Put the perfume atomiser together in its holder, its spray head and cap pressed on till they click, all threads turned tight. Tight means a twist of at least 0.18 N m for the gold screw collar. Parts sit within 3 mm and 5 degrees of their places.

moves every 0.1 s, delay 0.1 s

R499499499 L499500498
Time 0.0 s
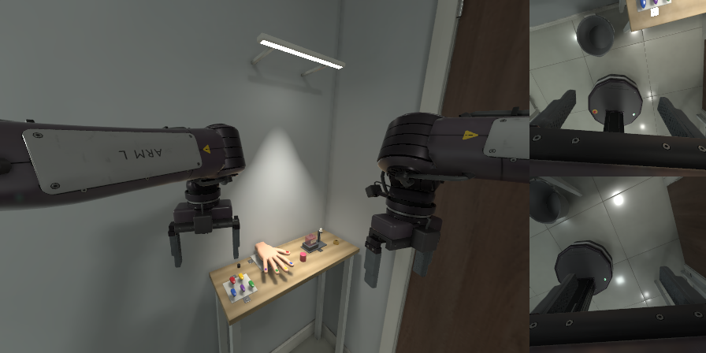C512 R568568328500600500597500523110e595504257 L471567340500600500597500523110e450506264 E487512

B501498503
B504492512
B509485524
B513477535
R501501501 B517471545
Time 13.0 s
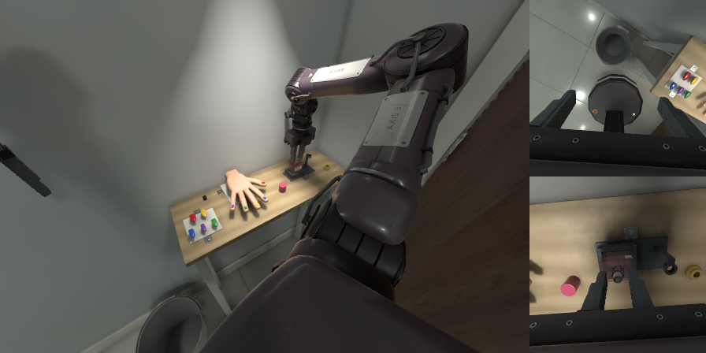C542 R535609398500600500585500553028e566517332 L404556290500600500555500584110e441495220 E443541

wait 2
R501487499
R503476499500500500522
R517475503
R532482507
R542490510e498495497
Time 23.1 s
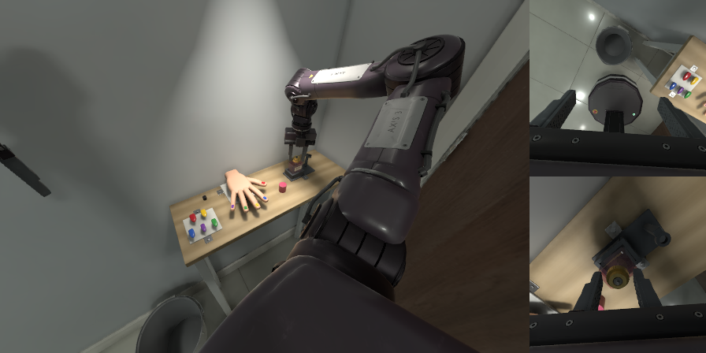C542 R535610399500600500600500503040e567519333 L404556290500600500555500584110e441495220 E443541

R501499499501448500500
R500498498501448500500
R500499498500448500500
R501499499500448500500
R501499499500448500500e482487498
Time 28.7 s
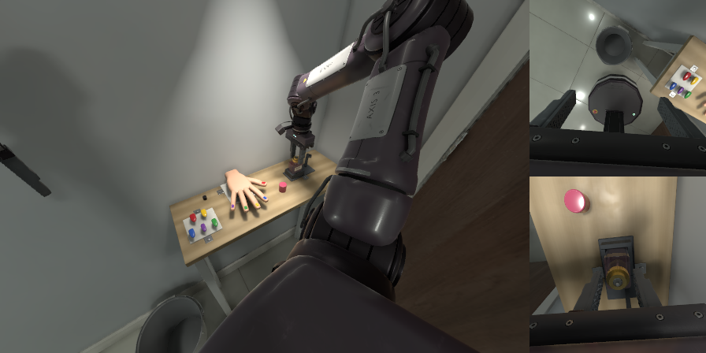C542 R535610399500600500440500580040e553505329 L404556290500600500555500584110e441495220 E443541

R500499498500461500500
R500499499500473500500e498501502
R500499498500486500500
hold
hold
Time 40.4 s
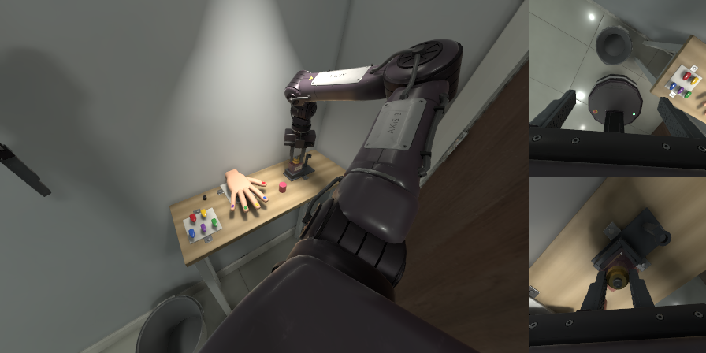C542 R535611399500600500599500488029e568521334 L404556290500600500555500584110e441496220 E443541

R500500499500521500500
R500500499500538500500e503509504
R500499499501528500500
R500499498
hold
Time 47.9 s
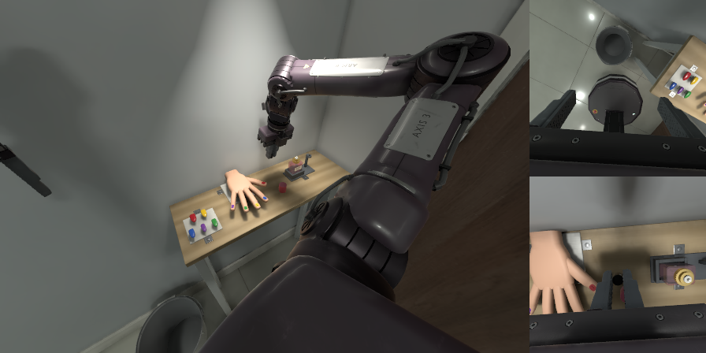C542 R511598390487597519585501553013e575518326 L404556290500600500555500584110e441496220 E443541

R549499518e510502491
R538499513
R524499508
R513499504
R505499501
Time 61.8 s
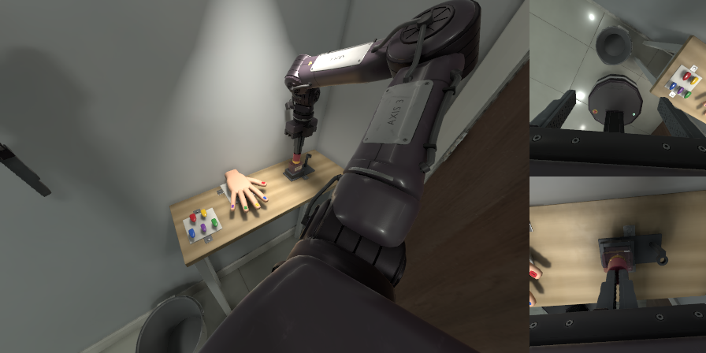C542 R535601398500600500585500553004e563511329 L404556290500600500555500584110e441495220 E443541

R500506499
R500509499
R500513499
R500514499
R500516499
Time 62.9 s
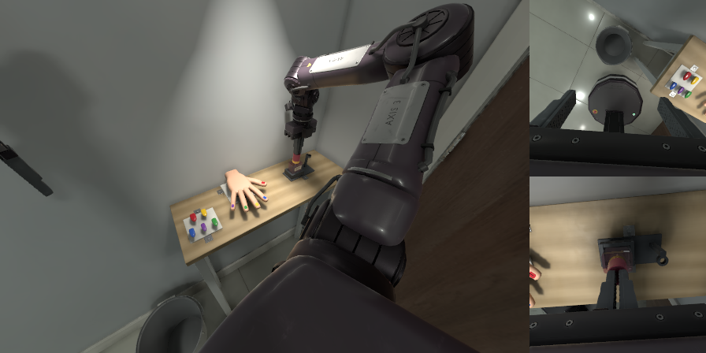C542 R535601399500600500585500553004e563512331 L404556290500600500555500584110e441496222 E443541

R500494498
hold
hold
hold
hold
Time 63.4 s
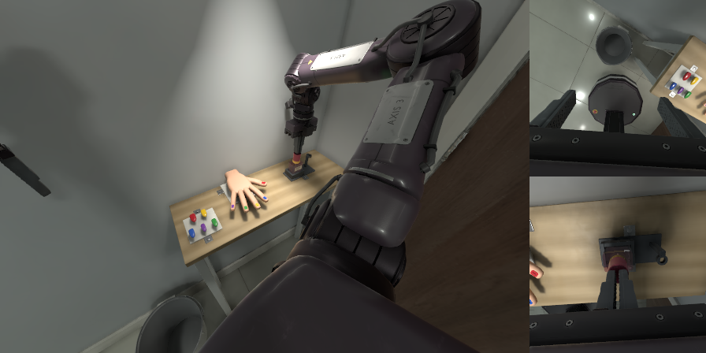C542 R535600398500600500585500553004e563511329 L404556290500600500555500584110e441495220 E443541

hold
hold
R501499499
hold
hold
hold
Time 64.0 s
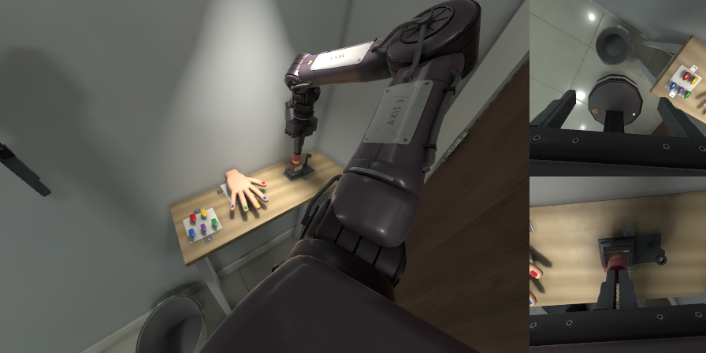C542 R535600399500600500585500553004e563511329 L404556290500600500555500584110e441495220 E443541

R500486498
R501471498500500500540
R503458494500500500540
R506454488500500500540
R514462476500500500540e503481475
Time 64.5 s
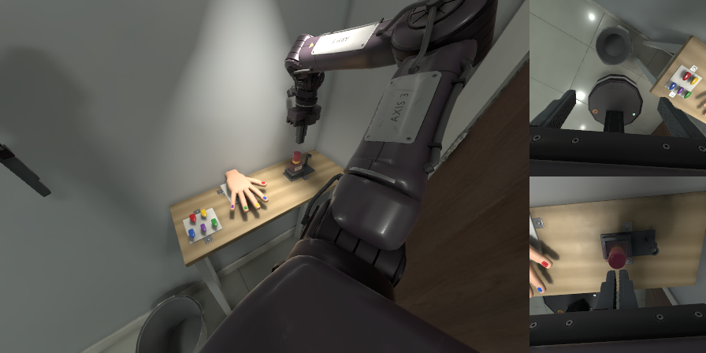C542 R537584396500600500585500553004e561504324 L404556289500600500555500584110e441495220 E443541

R521474467500500500540
R520485469500500500540
R515492477500500500540
R507497488500500500530
hold
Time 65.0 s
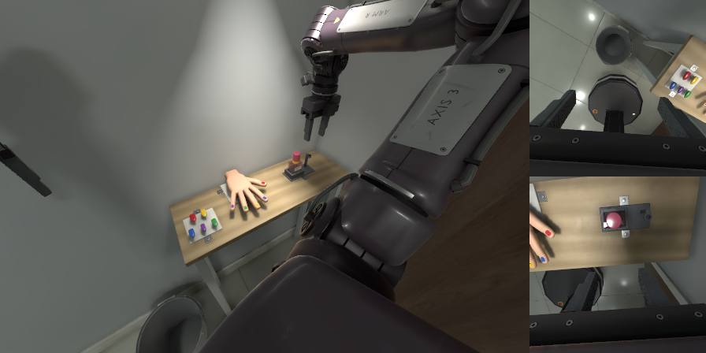C542 R544576384500600501585500553061e568500312 L404556290500600500555500584110e440496220 E443541

R500500498
hold
hold
hold
hold
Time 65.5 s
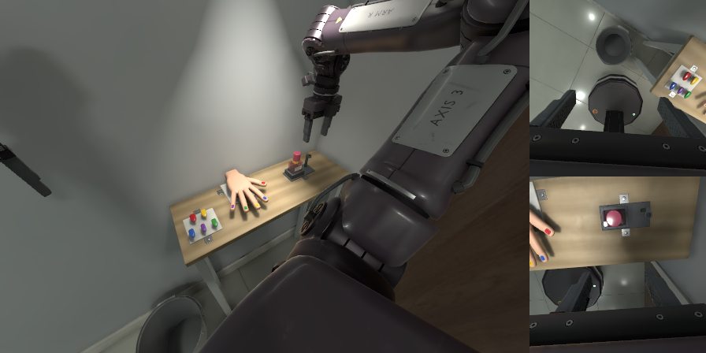C542 R545576384500600500585500553070e569500311 L404556290500600500555500584110e440496220 E443541

hold
hold
hold
hold
R499498498
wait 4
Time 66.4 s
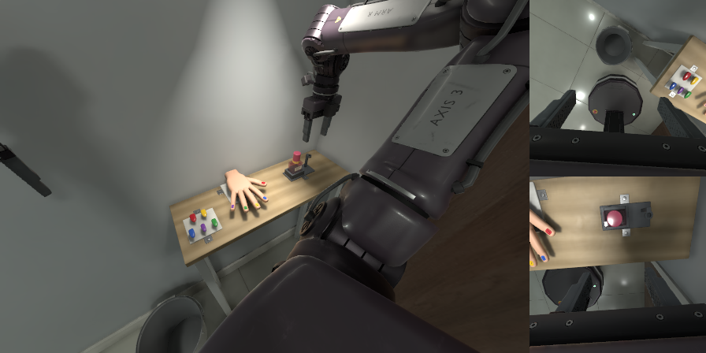C542 R544576384500600500585500553070e569500311 L404556290500600500555500584110e440496220 E443541

hold
hold
hold
hold
hold
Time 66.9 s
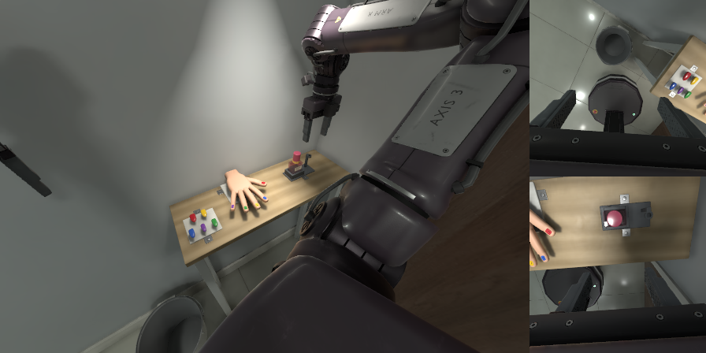C542 R544576384500600500585500553070e569500311 L404556290500600500555500584110e440496220 E443541

hold
hold
hold
hold
hold
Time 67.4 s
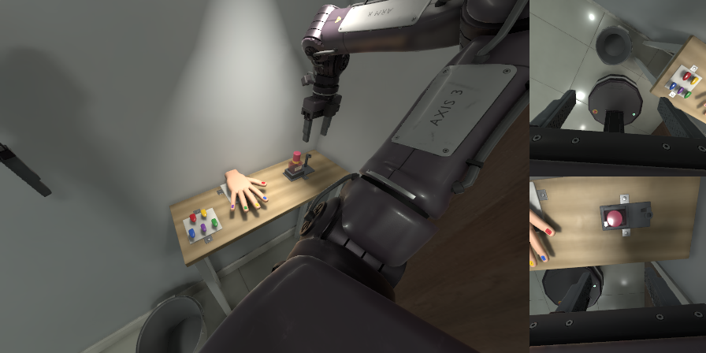C542 R544576384500600500585500553070e569500311 L404556290500600500555500584110e440496220 E443541

done
